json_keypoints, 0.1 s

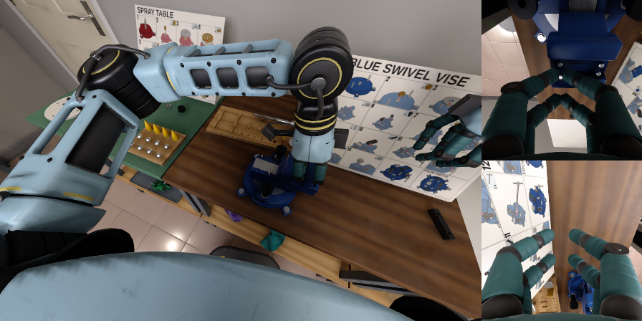R 401 -350 180, 0 0 -100, -98 22 0, 16, tips 19 -16 131, 19 16 131, -19 16 131, -19 -16 131. L 323 -106 146, -8 -28 -96, 98 -22 -2, 1, tips 18 7 131, 19 -10 131, -19 -7 130, -19 4 130. Base. Camera 123 11 456, 55 11 -83, 19 -98 0
{"right": {"points": [400.6, -350.0, 300.2, 418.2, -353.7, 180.2, 382.9, -345.9, 180.3], "thumb": [18.9, -16.2, 131.1], "index": [18.6, 16.1, 131.2], "middle": [-18.6, 15.9, 130.8], "ring": [-18.6, -15.8, 131.3]}, "left": {"points": [332.6, -71.7, 261.0, 332.8, -108.0, 146.2, 312.6, -103.4, 146.6], "thumb": [18.4, 7.3, 130.5], "index": [18.6, -9.7, 130.8], "middle": [-18.6, -7.0, 130.3], "ring": [-18.6, 4.3, 130.3]}, "base": [0.0, 0.0, 0.000]}

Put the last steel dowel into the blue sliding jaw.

{"right": {"points": [400.8, -349.7, 300.2, 418.3, -353.5, 180.2, 383.1, -345.7, 180.3], "index": [18.6, 16.0, 131.5], "middle": [-18.6, 15.3, 130.9], "ring": [-18.6, -15.9, 131.3]}, "left": {"points": [332.2, -72.0, 257.6, 332.4, -108.2, 142.7, 312.6, -103.8, 143.1], "thumb": [18.5, -0.7, 126.9], "index": [18.6, 3.6, 125.0], "middle": [-18.6, 4.2, 124.8], "ring": [-18.6, -7.4, 124.1]}, "base": [-0.1, 0.0, 0.000]}
